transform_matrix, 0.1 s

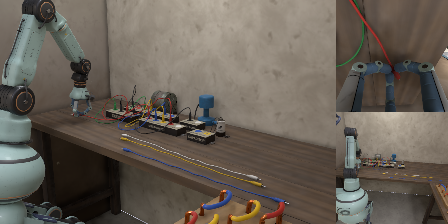R 328 91 35, -6 9 -99, -90 44 9, 6, tips 0 -9 130, 12 8 132, -9 0 131. Base. Camera -757 -1470 560, 72 64 -26, 67 -75 -1
matrix: -0.441 -0.895 -0.059 0.328 -0.896 0.436 0.090 0.091 -0.054 0.093 -0.994 0.035; gripper: 0.006; thumb: 0.000 -0.009 0.130; index: 0.012 0.008 0.132; middle: -0.009 0.000 0.131
base: 0.000 0.000 0.000

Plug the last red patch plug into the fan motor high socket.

matrix: -0.442 -0.895 -0.064 0.332 -0.896 0.437 0.071 0.085 -0.035 0.089 -0.995 0.069; gripper: 0.000; thumb: 0.000 -0.006 0.128; index: 0.001 0.001 0.125; middle: 0.000 0.000 0.126
